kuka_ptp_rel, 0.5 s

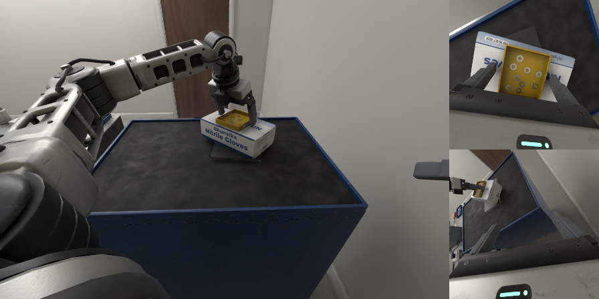R joints 90 50 -70 124 -98 60 54, 435 -47 1136, 46 62 -64, 53 -77 -37, 110. L joints 98 66 -86 87 -97 82 26, 533 407 1059, 37 2 -93, 7 -100 0, 110. Torso joints 421. Camera 105 60 1312, 60 56 -57, 68 -73 0

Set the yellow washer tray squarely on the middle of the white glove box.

R: PTP_REL {A1 -0.01, A2 -0.03, A3 -0.01, A4 -0.07, A5 0.01, A6 0.00, A7 -0.04}
L: PTP_REL {A1 6.10, A2 4.03, A3 4.22, A4 9.95, A5 2.88, A6 10.29, A7 5.28}
